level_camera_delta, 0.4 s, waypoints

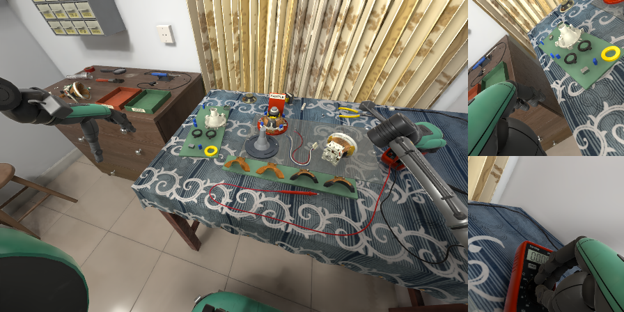R 491 399 374, 38 90 21, 90 -41 16, 0, tips 16 42 122, 23 56 125, 6 55 125, -10 40 62, -21 40 56. L -335 299 345, 0 100 0, -30 0 -95, 96, tips 15 12 123, 21 -106 124, 4 -106 125, -13 -107 122, -28 -104 102. Base. Head 18 36. Camera 470, -5 73 68, 100 6 0

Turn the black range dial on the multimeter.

R500507500520551512500t500498501i500500500m500495499r500499499l500500500 L501500501500500500500 B500500500
